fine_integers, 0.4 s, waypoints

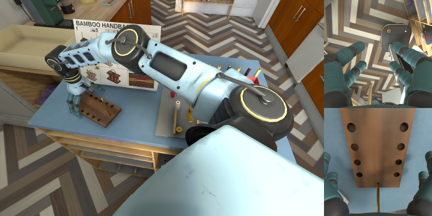R 620 -162 54, -1 0 -100, -18 98 0, 112, tips 19 -78 123, 19 78 124, -19 78 124, -19 -78 124. L 343 280 370, 0 0 -100, 0 -100 0, 40, tips 19 28 131, 19 -28 131, -19 -28 131, -19 28 131. Base. Head -51 54. Camera 100 -55 569, 37 -45 -81, -77 -63 0
62036,-16187,5429,2876,-31225,-37,11170,1857,-7834,12314,1857,7794,12373,-1857,7795,12372,-1857,-7796,12371,34279,28048,36975,-31408,-29,-19,4012,1857,2820,13106,1857,-2812,13111,-1857,-2812,13111,-1857,2817,13107,0,0,0,-8828,9444

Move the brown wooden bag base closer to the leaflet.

62101,-16163,1677,2881,-31260,-22,11170,1857,-7904,12258,1857,7782,12357,-1857,7782,12357,-1857,-7783,12356,34276,28053,36969,-31405,-28,-13,4019,1857,2761,13134,1857,-2758,13156,-1857,-2758,13156,-1857,2763,13152,7,4,3,-8824,9443
